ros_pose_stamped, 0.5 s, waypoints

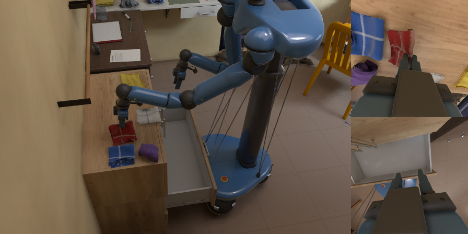R 343 -270 790, 24 1 -97, 0 -100 -1, 45. L 705 113 882, 14 0 -99, 0 -100 0, 12. Base. Camera 643 1333 2124, -13 -70 -71, -98 17 1
right_pose: {position: {x: 0.3433, y: -0.2700, z: 0.7904}, orientation: {x: -0.993, y: -0.001, z: -0.119, w: 0.004}}
right_gripper: {position: 0.0447}
left_pose: {position: {x: 0.7046, y: 0.1125, z: 0.8821}, orientation: {x: -0.998, y: -0.002, z: -0.069, w: 0.000}}
left_gripper: {position: 0.0121}
base: {forward: 0.0000, left: 0.0000, turn_left: 0.000}

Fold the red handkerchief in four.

right_pose: {position: {x: 0.3430, y: -0.2700, z: 0.7904}, orientation: {x: -0.993, y: -0.001, z: -0.119, w: 0.004}}
left_pose: {position: {x: 0.6969, y: 0.1322, z: 0.9272}, orientation: {x: -0.998, y: -0.002, z: -0.068, w: 0.001}}
left_gripper: {position: 0.0064}
base: {forward: 0.0001, left: 0.0000, turn_left: 0.000}
